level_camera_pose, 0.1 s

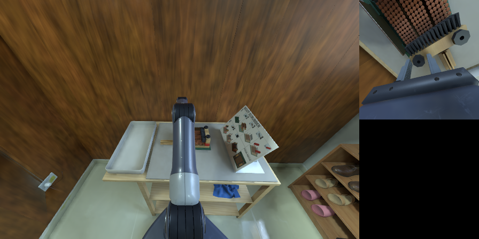R 17 637 740, 0 100 1, -30 1 -95, 42. Base. Camera 1566, 0 61 79, 100 0 0
R504659435500600501470501405042 B500500500

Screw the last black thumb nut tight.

R504659435500600501517501402042
